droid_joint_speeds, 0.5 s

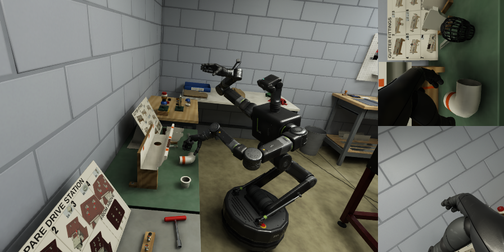R joints 142 67 -66 129 -133 95 -52, 452 -296 567, 94 30 -16, 34 -87 35, 96, tips 15 -12 123, 21 106 124, 4 106 125, -13 107 122, -28 104 102. L joints 86 8 -77 90 27 -73 8, 618 -76 82, 56 32 -76, -50 87 -1, 71, tips 15 -4 124, 24 -90 126, 7 -90 125, -10 -40 66, -22 -39 60. Torso joints 143. Base. Camera 1085 1005 772, -35 -85 -40, -94 34 9

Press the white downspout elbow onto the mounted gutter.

[0.00, 0.00, 0.00, 0.00, 0.00, 0.00, 0.00, 0.00, 0.000, 0.000, 0.000, 0.000, 0.000, 0.000, 0.000, 0.000, 0.000, 0.000, 0.000, 0.000, 0.000, 0.000, 0.000, -0.16, 0.09, -0.07, 0.01, -0.14, 0.12, 0.03, 0.26, 0.000, 0.000, 0.000, 0.000, 0.000, 0.000, 0.000, 0.000, 0.000, 0.000, 0.000, 0.000, 0.000, 0.000, 0.000, 0.000, 0.000, 0.000, 0.000]
